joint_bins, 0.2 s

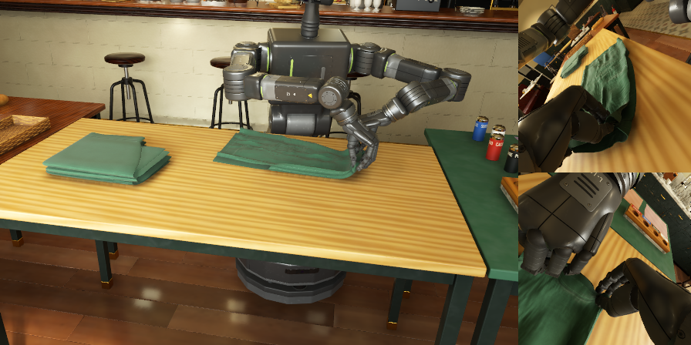R joints 99 11 -85 68 97 -63 -21, 585 67 828, -2 -8 -100, 26 96 -8, 1, tips 16 35 125, 24 52 126, 3 51 126, -12 47 122, -28 49 109. L joints 92 46 -80 97 124 -67 -63, 466 96 830, -5 -18 -98, 26 95 -19, 0, tips 15 -37 125, 22 -49 125, 5 -49 125, -13 -47 122, -28 -49 109. Torso joints 158. Base. Camera 1734 -326 1339, -90 9 -42, 8 100 2

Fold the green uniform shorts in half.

129 134 131 135 129 128 129 0 128 128 128 128 128 128 128 128 128 128 128 128 128 128 128 137 125 124 130 127 128 136 0 128 128 128 128 128 128 128 128 128 128 128 128 128 128 128 129 128 128 128
